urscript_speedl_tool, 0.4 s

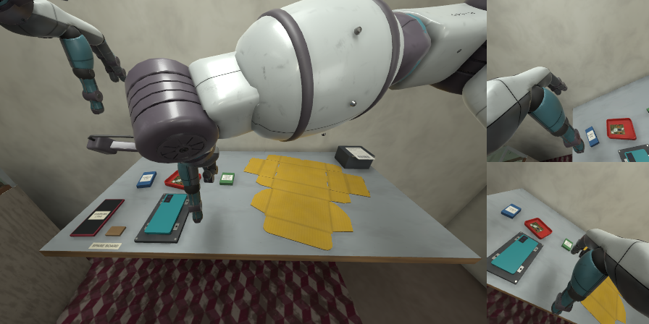R -94 267 301, 0 100 3, 2 -3 100, 85, tips 21 -13 152, 21 129 153, 8 55 93. L -321 54 422, -7 94 34, 13 35 -93, 119, tips 22 14 152, 30 -130 154, 6 -130 154. Base. Camera 1244, 0 52 85, 100 0 0

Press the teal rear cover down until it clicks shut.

halt
